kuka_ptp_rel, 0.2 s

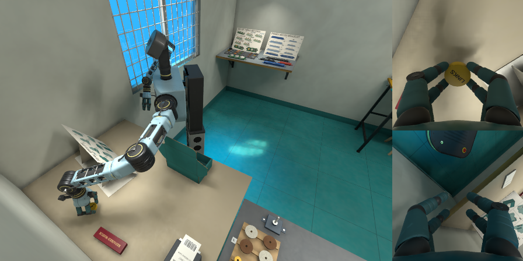R joints 38 119 -86 139 124 -29 -119, 237 -296 871, 17 54 -83, -27 83 49, 31, tips 19 -24 131, 19 24 131, -19 24 130, -19 -24 131. L joints 79 68 -95 73 90 -74 93, 492 482 858, 1 0 -100, -4 -100 0, 30, tips 19 23 131, 19 -23 131, -19 -24 131, -19 24 131. Torso joints 701. Base. Camera 67 971 1711, -14 -73 -67, -98 19 0

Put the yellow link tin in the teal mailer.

R: PTP_REL {A1 -0.02, A2 -0.04, A3 0.05, A4 -0.02, A5 -0.02, A6 -0.01, A7 0.06}
R: GRIP(31.2)
L: PTP_REL {A1 3.72, A2 1.63, A3 2.62, A4 2.15, A5 -0.46, A6 -6.23, A7 0.48}
L: GRIP(15.1)
L: SET_index({index_x 0.0, index_y 2.7, index_z -1.1})
L: SET_middle({middle_x 0.0, middle_y 1.7, middle_z -1.3})
L: SET_ring({ring_x 0.0, ring_y -2.6, ring_z -1.2})
